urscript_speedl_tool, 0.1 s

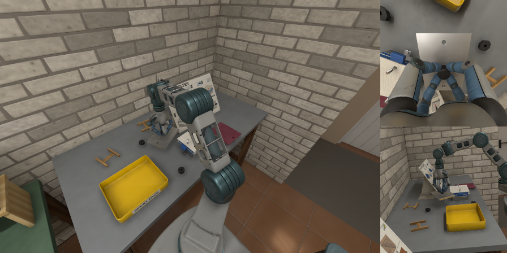R -155 589 622, 0 100 0, -39 0 92, 22, tips 0 -20 155, 22 0 157, 0 21 157, -19 0 156. Base. Camera 705, 0 66 75, 100 0 0

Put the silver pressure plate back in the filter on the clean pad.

speedl(in_tool([-0.145, -0.051, -0.146, -0.01, 0.00, 0.49]), a=5)
rq_move(243)
set_thumb([0.000, 0.000, 0.000])
set_index([0.000, 0.000, 0.000])
set_middle([0.000, 0.000, 0.000])
set_ring([0.000, 0.000, 0.000])
set_base([0.000, 0.000, 0.00])
